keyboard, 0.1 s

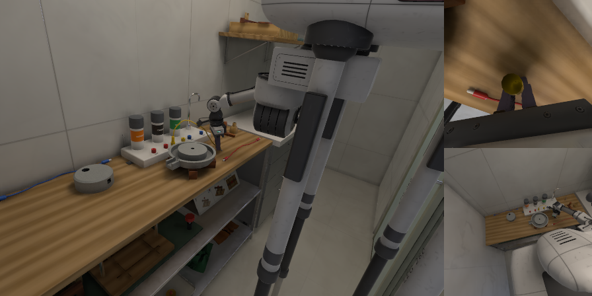R 28 496 1065, 15 99 4, -23 0 97, 12. Base. Camera 1325, 4 43 90, 100 -10 0

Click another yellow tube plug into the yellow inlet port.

> a14 r13 w1 e1 j4 x12
